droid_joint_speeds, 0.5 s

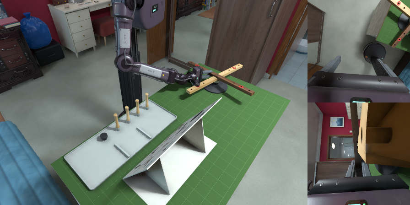R joints 8 27 -50 83 0 21 108, 507 26 72, 64 77 -4, 4 -9 -100, 17. L joints 14 120 -3 123 -84 31 120, 338 405 360, 0 0 -100, 0 -100 0, 110. Torso joints 860. Base. Camera 711 -1062 761, -37 65 -67, 87 49 0

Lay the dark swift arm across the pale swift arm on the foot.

[-0.03, -0.03, 0.06, 0.00, 0.00, 0.09, 0.10, 1.00, 0.01, 0.00, 0.00, 0.01, 0.00, 0.00, 0.00, 0.00, 0.000, 0.000, 0.000, 0.000]
